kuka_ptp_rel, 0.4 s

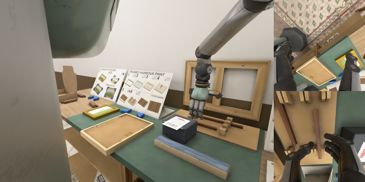R joints 91 69 -125 80 -55 6 -24, 463 -555 72, 1 1 -100, -59 80 0, 28, tips 0 -24 145, 23 22 146, 0 22 147, -23 22 147. L joints 97 33 -110 95 -74 3 -37, 549 185 191, 1 2 -100, 99 -15 1, 126, tips 0 84 140, 23 -82 142, 0 -83 142, -23 -82 142. Torso joints 861. Base. Camera -145 -124 368, 96 -17 -24, -18 -98 -2

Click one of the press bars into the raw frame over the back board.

R: PTP_REL {A1 -1.04, A2 -0.73, A3 -0.14, A4 -0.97, A5 0.48, A6 0.00, A7 -0.03}
R: GRIP(28.1)
L: PTP_REL {A1 0.00, A2 -0.03, A3 0.00, A4 -0.05, A5 -0.01, A6 0.02, A7 -0.01}
